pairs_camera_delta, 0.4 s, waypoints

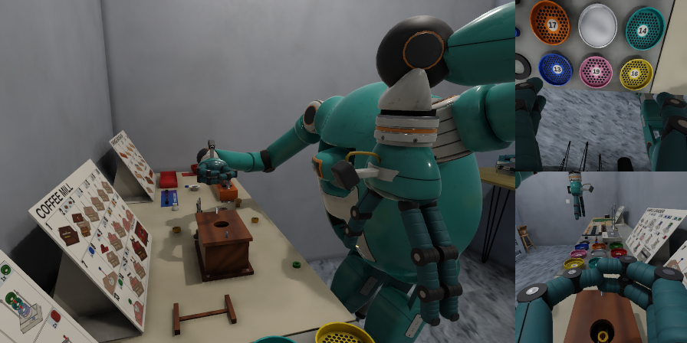R -103 19 806, 29 27 -92, -96 4 -29, 0, tips 0 -6 128, 12 4 130, -12 3 130. L 153 112 356, -2 97 23, -29 -23 93, 126, tips 0 75 145, 12 -74 147, -12 -74 147. Base. Camera 442, 2 -97 -24

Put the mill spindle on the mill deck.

R: position x=+8 y=+31 z=-5 rotation rx=-0.1 ry=+0.1 rz=+0.0 thumb thumb_x=+0 thumb_y=+0 thumb_z=+0 index index_x=+0 index_y=+0 index_z=+0 middle middle_x=+0 middle_y=-1 middle_z=+0 | L: position x=+0 y=+0 z=+0 | base forward=+0 left=+0 turn_left=+0.0
